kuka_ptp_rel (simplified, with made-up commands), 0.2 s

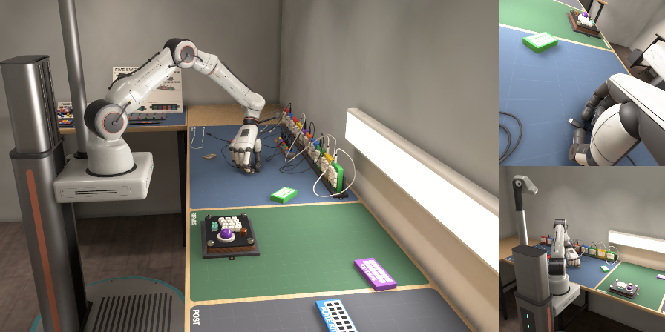R joints -32 50 80 -52 97 139, 589 195 -3, 17 -8 -98, -55 -84 -3, 8, tips 24 46 155, 25 88 156, 9 62 105, -14 57 94, -30 55 85. Torso joints 498. Base. Camera 362 -1499 659, 11 93 -35, 99 -12 1

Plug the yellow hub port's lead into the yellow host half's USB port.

GRIP(1.8)
SET_thumb({thumb_x 0.0, thumb_y 2.0, thumb_z 0.0})
SET_index({index_x 0.3, index_y -2.0, index_z 0.1})
